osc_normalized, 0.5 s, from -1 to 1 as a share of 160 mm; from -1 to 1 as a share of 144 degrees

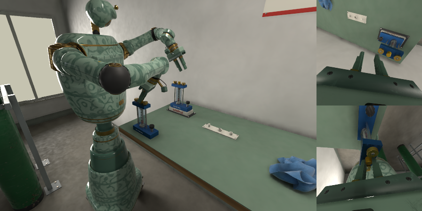R 302 -66 193, -50 5 -86, -11 -99 0, 18. L 492 199 321, 48 -1 -88, -75 50 -42, 30. Base. Camera 574 -763 467, -23 89 -39, 97 24 -1

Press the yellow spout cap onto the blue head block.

[0.000, -0.001, 0.037, 0.000, 0.001, 0.000, 0.40, 0.000, 0.000, 0.000, 0.000, 0.000, 0.000, 0.45, 0.000, 0.000, 0.000]
